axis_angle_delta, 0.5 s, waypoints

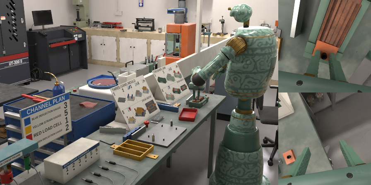R 326 -335 944, 42 -9 -90, -22 -98 0, 66. L 350 66 867, 0 0 -100, -99 -14 0, 21. Base. Camera -482 2400 1669, 47 -83 -29, -87 -49 -1

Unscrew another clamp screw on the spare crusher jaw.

right position: 0.0 0.0 0.0; rotation: 0.27 -0.96 -0.06 0.1
left position: 0.1 0.1 0.0; rotation: -0.04 0.08 -1.00 5.2
base: 0.0 0.0 0.0
